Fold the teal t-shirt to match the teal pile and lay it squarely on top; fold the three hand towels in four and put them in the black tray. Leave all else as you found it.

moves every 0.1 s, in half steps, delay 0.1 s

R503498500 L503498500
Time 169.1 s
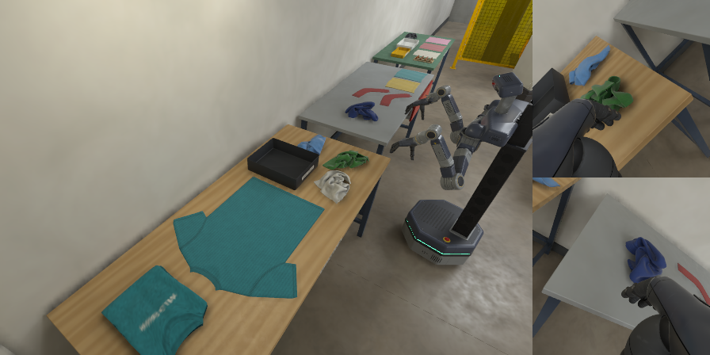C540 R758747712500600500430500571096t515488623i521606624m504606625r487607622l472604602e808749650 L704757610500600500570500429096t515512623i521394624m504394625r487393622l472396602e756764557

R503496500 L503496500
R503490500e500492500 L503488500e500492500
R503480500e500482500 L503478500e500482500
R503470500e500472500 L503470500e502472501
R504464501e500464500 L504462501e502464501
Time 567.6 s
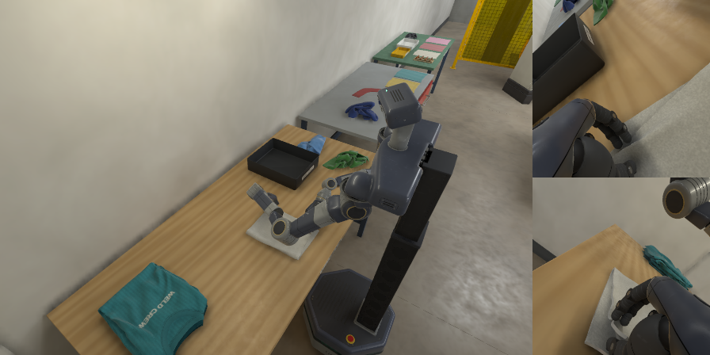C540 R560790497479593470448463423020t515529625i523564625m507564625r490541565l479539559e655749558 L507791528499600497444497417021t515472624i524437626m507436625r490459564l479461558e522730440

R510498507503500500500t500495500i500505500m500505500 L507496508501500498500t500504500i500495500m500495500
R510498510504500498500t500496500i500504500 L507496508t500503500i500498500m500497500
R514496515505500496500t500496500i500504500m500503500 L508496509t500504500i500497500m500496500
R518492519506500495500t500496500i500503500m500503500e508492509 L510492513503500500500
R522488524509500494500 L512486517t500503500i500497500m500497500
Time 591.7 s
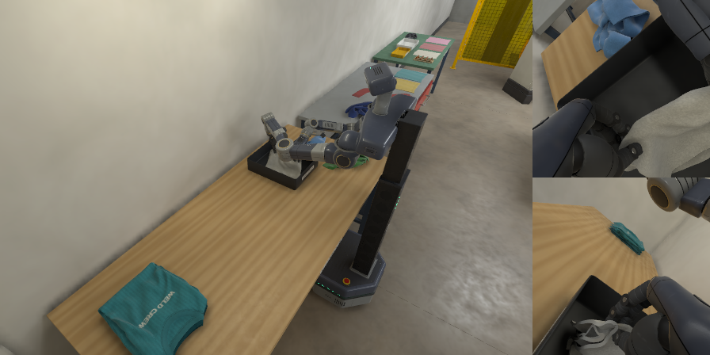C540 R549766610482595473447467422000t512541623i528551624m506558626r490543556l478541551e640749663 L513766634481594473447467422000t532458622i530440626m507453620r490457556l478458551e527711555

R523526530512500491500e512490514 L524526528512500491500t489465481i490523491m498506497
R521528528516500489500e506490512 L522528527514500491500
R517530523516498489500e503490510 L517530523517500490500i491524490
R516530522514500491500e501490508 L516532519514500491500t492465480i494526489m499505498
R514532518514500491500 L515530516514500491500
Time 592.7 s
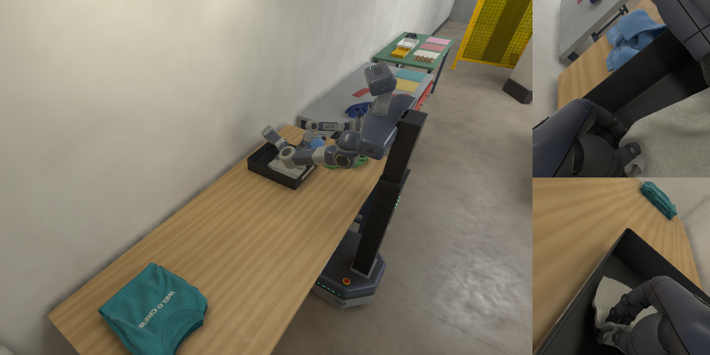C540 R558783623497600495444494417000t512540623i528550624m506558625r490543556l478541551e645745667 L522783647497600496444495417000t530457622i525439627m506456620r490457556l478458551e533725557

R505512504507500498500 L506512502
R503504500
L501498498
L501498498501500498500
L501498498
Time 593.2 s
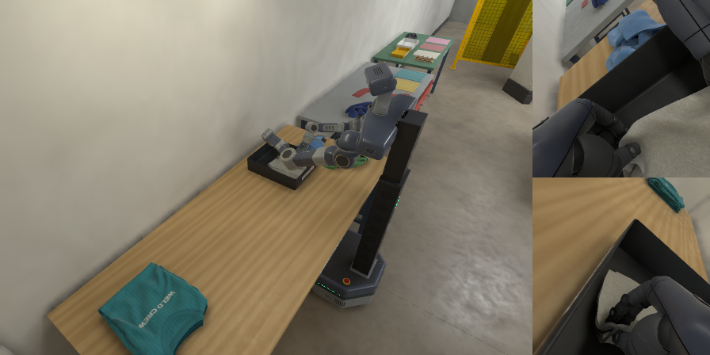C540 R559786624499600500444500417000t512540623i528550624m506558625r490543556l478541551e644745667 L523786648499600500444499417000t530456622i525439627m506456620r490457556l478458551e534727558

L501498498500500500500
hold
hold
Rt507528487i493489495m499484492r500499502l500500501 L502500497t491474488i495522492m500502499r500501502l500501501
R501500498t504509497i495499499m500494497r500498506l501498505 Lt487493497i497511496m500492503r500502506l501502505
R503502500t503495501i497507501m499501500l500498504 L503502500t485508501i498503498m500485505l501503506
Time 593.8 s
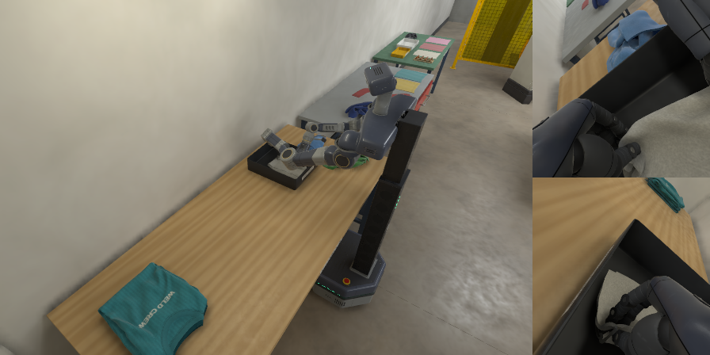C540 R559786624499600500444500417000t512540623i527551624m507558625r490542556l478541552e644745667 L523786648500600500444500417000t530457623i525439627m506456620r490458556l478458551e534727558

Rt504495501i499507500l500499506 Lt484508502i499504498m500486506l501502506
R502500501t504492501i498509500m499504500r500500502 L503500500t484512501i499501498m500482505r500500502
R502500501t503494501i498507500r500500502l501499502 L503498500t487509500i499501498m500486503r500500502
Rt502492500i498509500m500507500r500500502l501500501 L503498500t492510499i499496498m500488500r500500502l500500501
R504498501t500496500i499507500m500506500r500500502 L503498500i500496499m500498499r500500502l500500501
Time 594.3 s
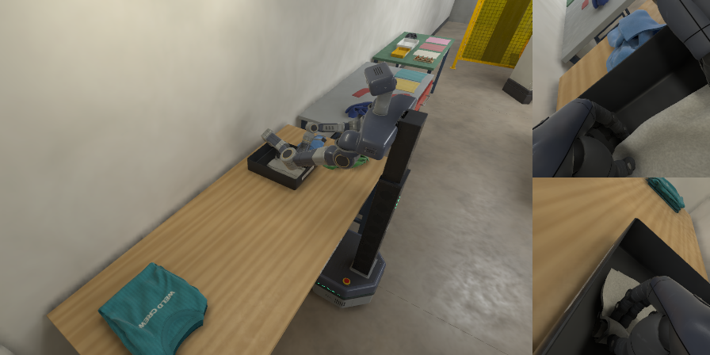C540 R559787625499600500444500417016t516531625i523562625m506562625r490541563l478539559e645746667 L523787649500600500444500417017t513469624i523439625m506435626r490459563l479461558e535727558

R504498501t499497500i499508500m500508500r500500502l500500501 L503498502t498508499i500494501m500500499r500500502
R504498501t499497500i501503500m500508499 L503498502t500508500i501494502m500499500
R503498502t499497500m501507499r500500501 L504498501t501507500i500495501
R503498502t500495500i501502501m501506500 L504498501t503507500i500495500m500496500
R503498502t500496500i501502500m500501501 L504498501t503505500
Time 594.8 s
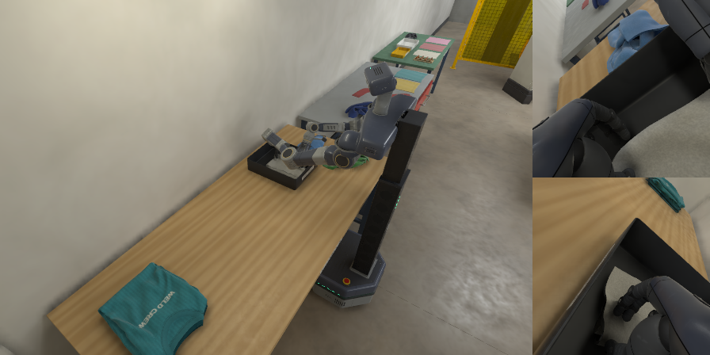C540 R560786625499600500444500417031t515525625i523571625m506572625r490541565l479539560e646746667 L524787650500600500444500417034t510480623i524432626m506431625r490459565l479461559e535727559

R503498502t500495500i500503500m500501501 L503496502t503505500i500496500m500496500
R505494504 L505492504t502503500
R506486505t500497500i500503500m500502500 L508486503t502503500i500497500m500497500
R506474505t500498500m500501500e496484512 L508474503t501498501
R505462504 L505462504t501496501
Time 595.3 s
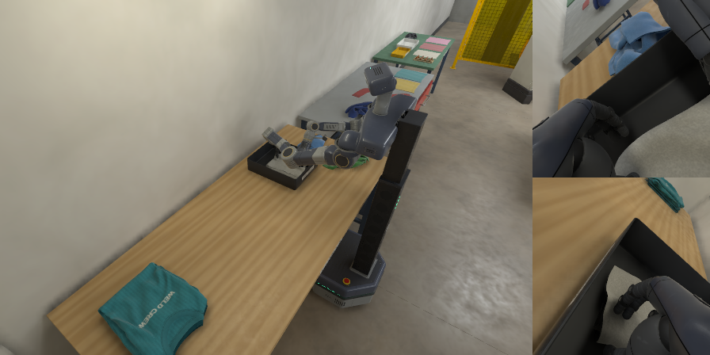C540 R561785627499600500444500417041t515519625i523574625m506576625r490541566l479539560e647745668 L525785651500600500444500417046t514487623i524425625m506425625r490459566l479461559e535726560

R503460502 L504458501
R501462498 L504460498e490478500
R501462496 L501462496t500499500
R499462494 L499462494
R498462493 L498462493
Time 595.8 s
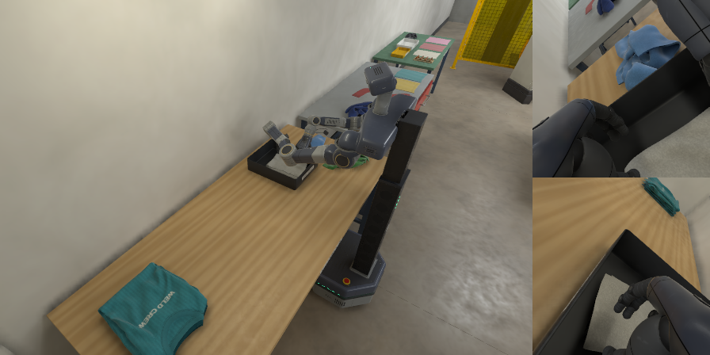C540 R561775628499600500444500417043t515518625i524576625m506576625r490541566l479539560e645741671 L525775652500600500444500417044t515483624i524424625m506424625r490459566l479461559e533722559

R496466492 L496464492
R498478493 L498478493
R501492496 L501492496
L502498497
hold
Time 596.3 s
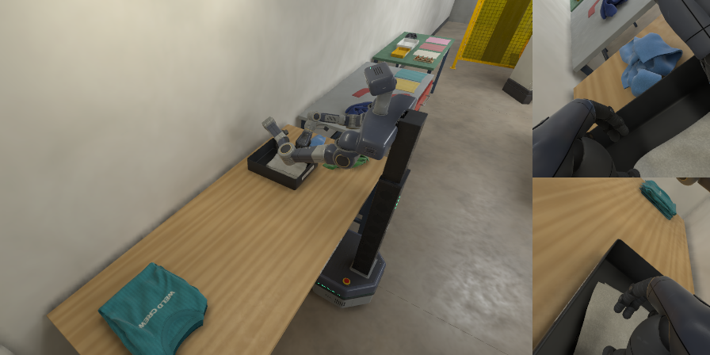C540 R560768626499600500444500417043t515518625i524576625m506576625r490541566l479539560e643738673 L524768651500600500444500417044t515483624i524424625m506424625r490459566l479461559e531719558

R503496500 L502498497
R511484508500508500500 L506484495500494500500
R520470517500518500500 L512470491500488500500
R526462522500522500500e530486513 L516462489500484500500
R529460525501524498500m500499500 L517460488500482500500t500499500i500501500m500501500
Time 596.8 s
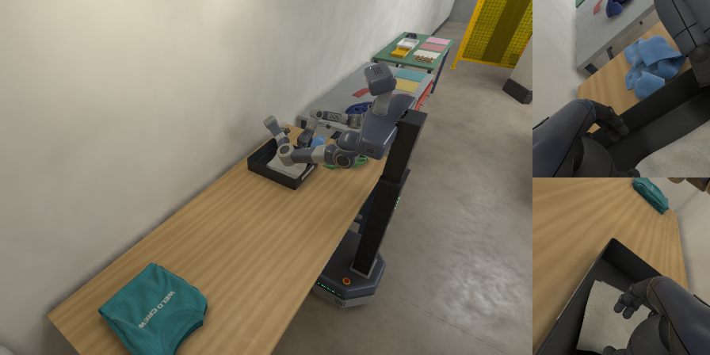C540 R563764629499600500437500423043t515518625i524576625m506576625r490541566l479539560e646737673 L526764650500600500449500414044t515483624i524424625m506424625r490459566l479461559e530719556

R531462526500526500500 L518460486500480500500
R529464527500528500500t500501500i500499500 L518462486500478500500e485484471
R531470531500530500500 L521470486500476500500
R534478531500530500500 L523478483500474500500
R534484531498532499500 L526482482500470500500t500499500
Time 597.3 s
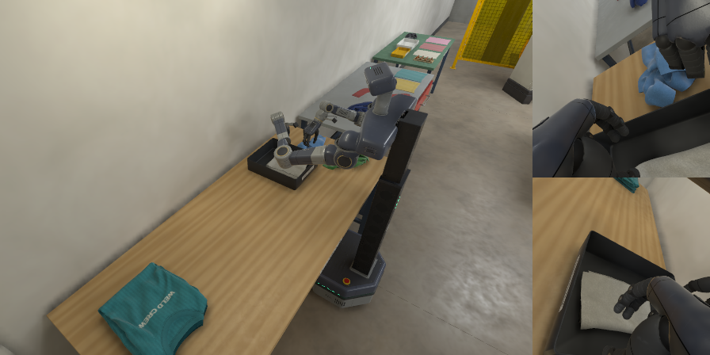C540 R572754638499600500418499442042t515518625i524575625m506575625r490541566l479539560e657735675 L531754647500600500469500405042t515482624i524425625m506425625r490459566l479461559e525716548

R535486534501534498500t500502500m500499500 L528484483500466500500
R536486535501534498500t500501500e545496494 L529486482500466500500m500501500
R536486535500534500500t500501500i500499500e546496492 L532486481500466500500
R535488534500534500500 L533488483500464500500i500501500
R535488534500534500500t500501500 L534490481500464500500
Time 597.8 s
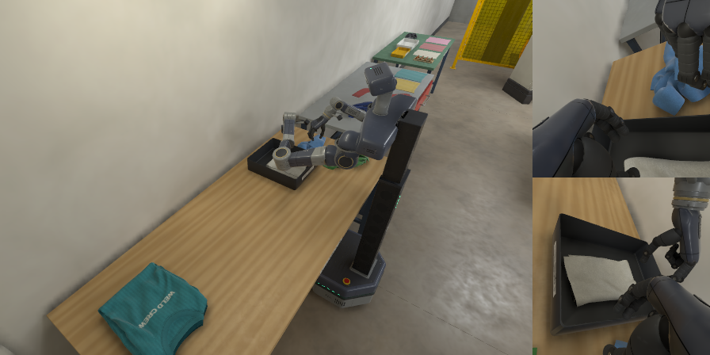C540 R581750648499600500404499472040t515520625i524574625m506574625r490541566l479539560e671736673 L539750642500600500500500400041t515481624i524425625m506426625r490459566l479461559e523715541

R536490535501534498500 L534488481500464500500t500495499i500502499m500503499l500500499e498484503
R536490535501534498500t500502500m500499500 L536490482498466499500t500499500i500501500m500501500l500499500e498484509
R535490534500534500500t499500500 L539492482500466500500e502488517
R533492533500534500500i500499500 L539494482500466500500t500501500i500499500l500500501e504492521
R531494531500532500500 L540494483500468500500i501500500e505492526
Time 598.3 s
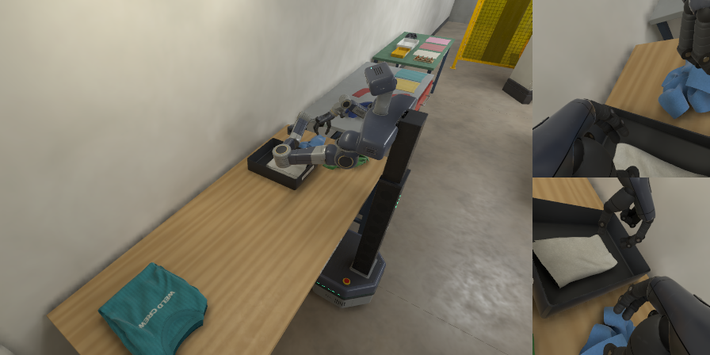C540 R590748657500600500400500501038t515521625i524574625m506574625r490541566l479539560e682737668 L548748638500600500530500405038t515480624i524427625m506427625r490459566l478461559e523711542

R530496530500532500500 L538494483500468500500i501500500e507492530
R528496529501530498500 L538494483500470500500i500501500
R528496529501528498500t501501500 L536494485500470500500i499500500
R525496527500526500500 L535496484500472500500t500496500i499502500m500503500l501500499
R523496523500526500500 L534498485500476500500t500501500i500499500m501500500l501500500
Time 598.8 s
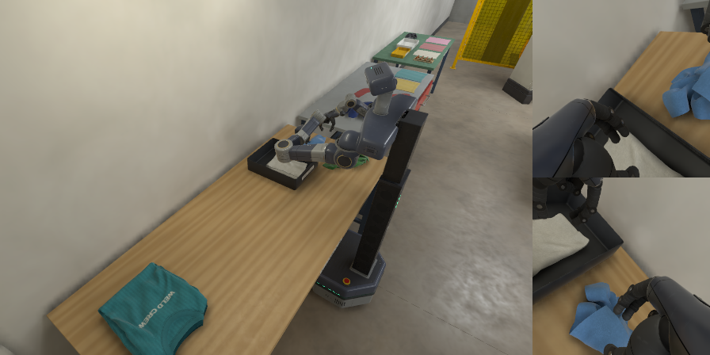C540 R599747667500600500406500533037t515521625i524573625m506573625r490541566l479539560e689738663 L559747633500600500560501420038t515480624i524427625m506427625r490459566l478461560e525710551

R522498521501524498500 L531500486498478499500t500496500i500502500m500502500l500500499
R517498518501518498500 L528500486498480499500t499501500i501500500m500499500l500500501
R511498508500510500500 L516498492500488500500l500500501
L505498496i500499500l501500500e502492507
hold
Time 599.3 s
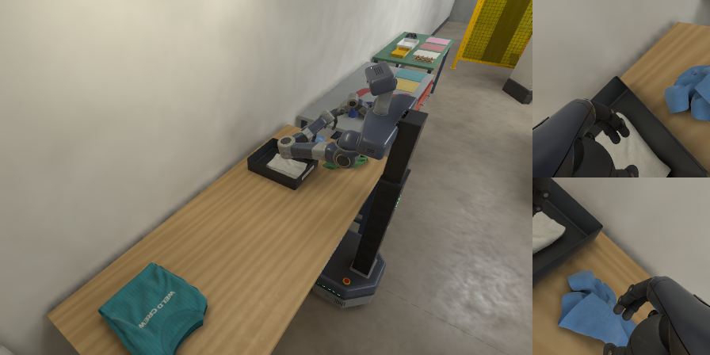C540 R604747672500600499413500549037t515521625i524573625m506573625r490541566l479539560e692739660 L565747631500600500572500431036t515478624i524428625m506428625r490459566l479461560e529710559

hold
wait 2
L501500496
R499498494
hold
hold
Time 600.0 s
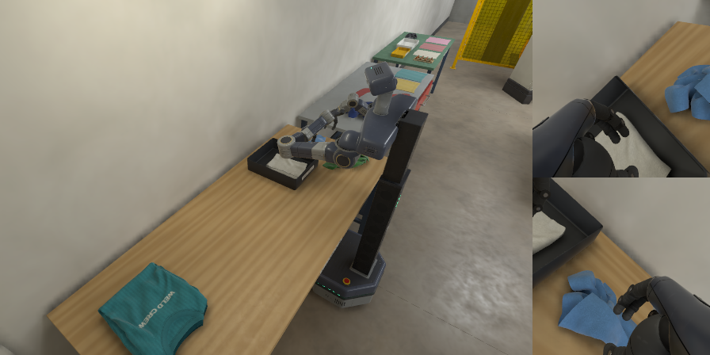C540 R603747671500600500412500548037t515521625i524573625m506573625r490541566l479539560e691739660 L565747631500600500572500430036t515479624i524427625m506427625r490459566l479461560e529709558

hold
L500498497 B497499500
B489494500
B477488500
B465482500
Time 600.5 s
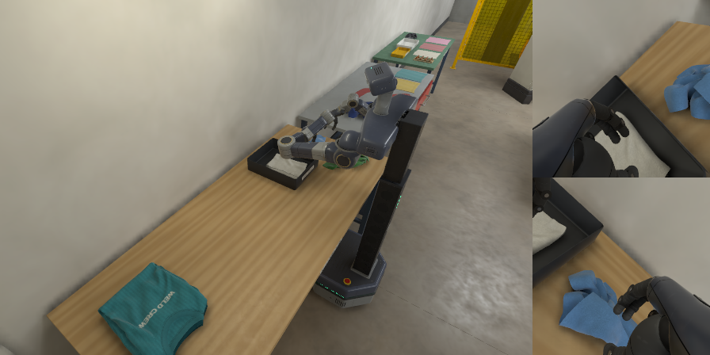C540 R604747671500600500412500548037t515521625i524573625m506573625r490541566l479539560e694739660 L566747630501600500572500430036t515479624i524427625m506427625r490459566l479461560e531709558

B456477500
L510496497 B451474501
B448473501
B447472501
B450474500
